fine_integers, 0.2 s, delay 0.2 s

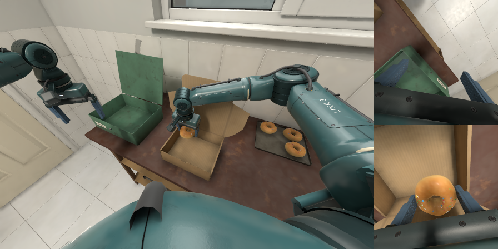R 500 -114 109, 16 -13 -98, 63 78 0, 77. L 529 274 248, 0 0 -100, 0 100 0, 110. Base. Head -13 45. Camera 109 -18 554, 69 -16 -71, -22 -97 0
49951,-11417,10910,9850,27797,-1004,7740,52864,27407,24846,4,-31414,5,11000,0,0,0,-2248,7845

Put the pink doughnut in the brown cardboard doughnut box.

51189,-11849,4565,9854,27799,-1026,7700,52866,27409,24838,5,-31414,4,11000,6,4,1,-2242,7845
